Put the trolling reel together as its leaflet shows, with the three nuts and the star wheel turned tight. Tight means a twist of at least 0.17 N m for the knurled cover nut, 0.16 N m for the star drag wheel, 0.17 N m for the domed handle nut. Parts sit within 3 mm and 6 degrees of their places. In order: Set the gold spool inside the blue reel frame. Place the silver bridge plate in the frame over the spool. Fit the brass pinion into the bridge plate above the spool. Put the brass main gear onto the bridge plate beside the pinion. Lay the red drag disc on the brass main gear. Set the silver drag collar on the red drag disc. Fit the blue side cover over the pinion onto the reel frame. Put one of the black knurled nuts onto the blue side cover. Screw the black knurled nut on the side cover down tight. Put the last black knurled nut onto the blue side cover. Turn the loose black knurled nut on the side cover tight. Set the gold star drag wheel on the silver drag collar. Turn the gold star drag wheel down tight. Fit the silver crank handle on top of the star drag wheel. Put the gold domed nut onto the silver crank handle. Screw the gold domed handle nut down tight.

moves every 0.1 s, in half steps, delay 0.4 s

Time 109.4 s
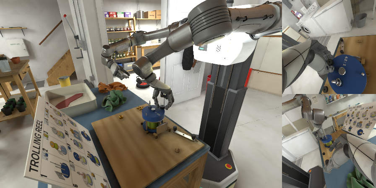C525 R479570475582557495494500400021t515524622i517577624m507547580r489543571e500513554 L528590404500600499401500512029t515472634i526427636m507426636r489454562e555496358

L504496497502402501500e553486441
L504496497502402501500t500498500i500502500m500501500r500500501
L504496500502408501500t501495500i500505500m500504500e543466461
L504498500502420501500i500505500
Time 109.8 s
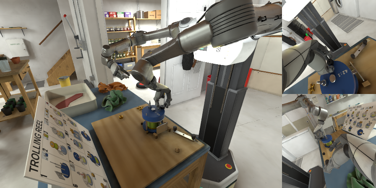C525 R479570475582557495494500400021t515524622i517577624m507547580r489543571e501513555 L528590404500600499419499442029t515472634i526427636m507426635r489456569e563496346

L504496500504452502500t501496500i500506500m500504500
Lt501497500m500504500
Lt500501500m500505500
L503500499499500502500t500498499i499502499m500501499
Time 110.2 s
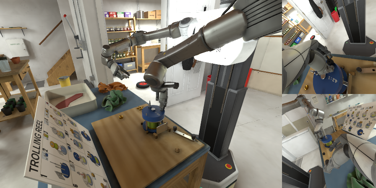C525 R479570475582557495494500400021t515524622i517577624m507547580r489543571e501513554 L528590403501600499478499402026t515470634i526429636m507428635r489457571e574490335

Lt501493498i499504499m500502499r500500498
L503498499500500500500t501488497i499506498m500503498r500500497
Lt501489497m500504498r500500497
Lt501489497i499506498m499505498r500500497
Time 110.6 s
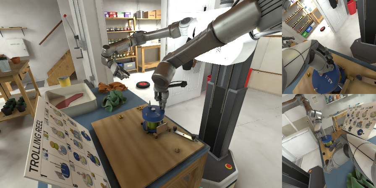C525 R479570475582557495494500400021t515524622i517577624m507547580r489543571e500513554 L528590404500600501499501400019t515468634i526433636m507432636r489457571e577486333

L503498499500506500500t501490497r500500497
L503498499499534502500t501490497r500500497e488530507
L502498501499566502500t500490497r500500497
L500498500500584500500t500490498r500499497e454548535
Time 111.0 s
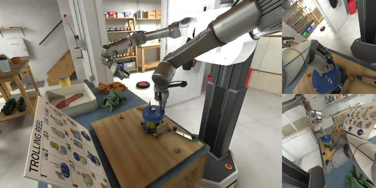C525 R479570475582557495494500400021t515524622i517577624m507547580r489543571e500513554 L528590403500600500499500400017t516466634i526434636m507432635r489456568e577486333

L500498500501592498500t500490498r500499497
L502498501500596500500t500490498e442528559
L502498501498596499500t500490497i498507498r500499498
L502498501498596499500t500490497e442506568
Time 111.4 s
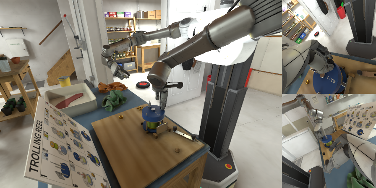C525 R479570475582557495494500400021t515524622i517577624m507547580r489543571e500513555 L528590403500600500466500406017t516466634i526434635m506432635r489456564e572493337

L502498501498596499500t500490497r500499499
Re499506493 L502498501497596501500t500490497i499507498r500498499e457500561
Re496498489 L504498502499598502500t500490497
L504498502500598500500t500490497
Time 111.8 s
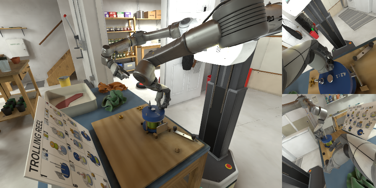C525 R479570475582557495494500400021t515524622i517577624m507547580r489543571e500513555 L528590403500600501418500443017t516466634i526433635m506432635r489455562e564497346

L504498502498596499500t499490497e475492541
L504496502497596501500t499490497
L504496502497594501500t500492498i499505499m500503499
L504498502499578502500t500497500i500502500m500501500e493482514
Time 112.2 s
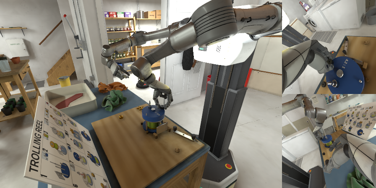C525 R479570475582557495494500400021t515524622i517577624m507547580r489543571e501513555 L527590404500600501401500512017t516466634i526433635m506432635r489453560e555496357

L504496500499556502500t500501500i500500499m500499500
L504496500500518500500i500500499
L503498499500480500500t500501500i500499500
L501500498500442500500i500499500m500499500
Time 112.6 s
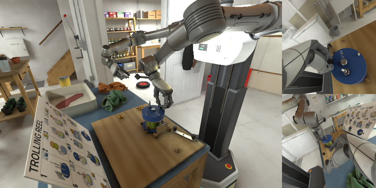C525 R479570475582557495494500400021t515524622i517577624m507547580r489543571e500513554 L527590404501600500433500574017t516466634i526434636m506432635r489453560e552494364

L503500499500414500500t500503500i500497500m500497500
Re497506492 L504498497500404500500t500503500i499496500m500496500e509518482
L504498497500404500500m500497500
L503498499500404500500i500497500m500499500r500502504
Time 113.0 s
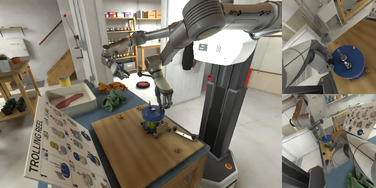C525 R479570475582557495494500400021t515524622i517577624m507547580r489543571e500513554 L527589404500600500446500584020t515468634i526432635m506431635r489453560e551492365

L504498497500402500500t500501500r500503507e527512458
L504498497502402501500m501500500r500503507
L504500497502404501500r500501506e537502447
L504500497502404501500r500501504
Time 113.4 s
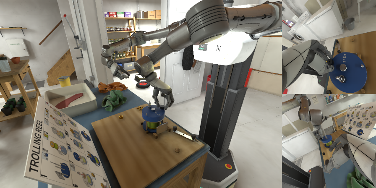C525 R479570475582557495494500400021t515524622i517577624m507547580r489543571e500513554 L527590404500600500405500531027t515471634i525428636m506427635r489453560e554496360

L503496499502404501500r500500503e550492438
L504496497502402501500
Re499504493 L505500498502404501500t500498500i500502500m500501500r500500501e555478447
L505500498502408501500t501495500i500505500m500504500
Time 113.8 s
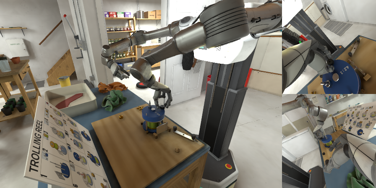C525 R479570475582557495494500400021t515524622i517577624m507547580r489543571e500513554 L528590404500600499409500458028t515472634i526426635m507427635r489456568e561497349

L504498500501420503500i500505500e536462471
L504496500501452503500t501495500i500505500m500504500
Lt501496500i500505500m500504500
L504498500502498501500t500498500i499502500m500501500
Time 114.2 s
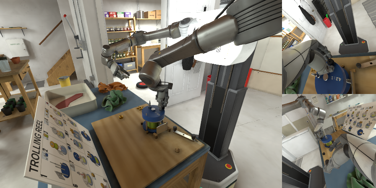C525 R479570475582557495494500400021t515524622i517577624m507547580r489543571e501513555 L527590404501600499461500408028t515471634i526427635m507427635r489456571e572493337

Lt500494498i499503499m500502499r500500499
L503500499501506503500t501489496i499504498m499503498r500500497
L503500499499534502500t501489496i499505498e484528510
L503500499500564500500t501488497i499507498m500505498r500500497
